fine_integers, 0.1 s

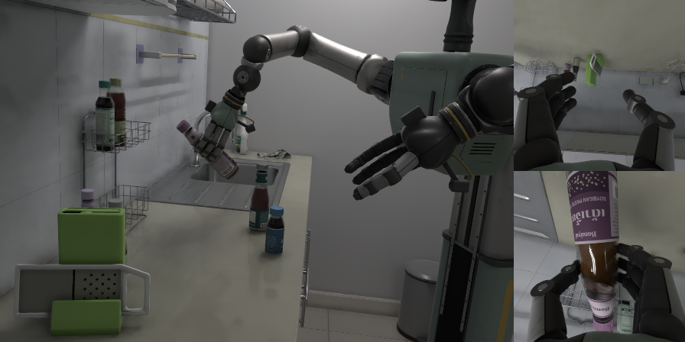R 595 -326 241, 44 -18 -88, 7 98 -17, 46, tips 0 -33 144, 23 32 147, 0 31 147, -23 25 146. L 450 380 323, 70 -32 -64, 41 91 0, 72, tips 0 46 145, 23 -45 147, 0 -44 147, -23 -44 147. Base. Camera 797 1054 502, -25 -94 -22, -97 24 6
59540,-32610,24052,431,26738,-2488,4625,0,-3256,14439,2303,3247,14709,0,3139,14655,-2303,2474,14565,45032,37956,32298,4824,22263,-2226,7209,0,4611,14485,2303,-4463,14666,0,-4368,14669,-2303,-4374,14678,0,0,0

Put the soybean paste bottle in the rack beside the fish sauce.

61274,-31657,29584,2028,24824,-2906,3137,0,-662,13639,2303,1515,14276,0,1337,14259,-2303,1597,14365,44976,38033,32280,4827,22262,-2220,7258,0,4598,14484,2303,-4498,14620,0,-4399,14670,-2303,-4451,14676,-4,-7,1
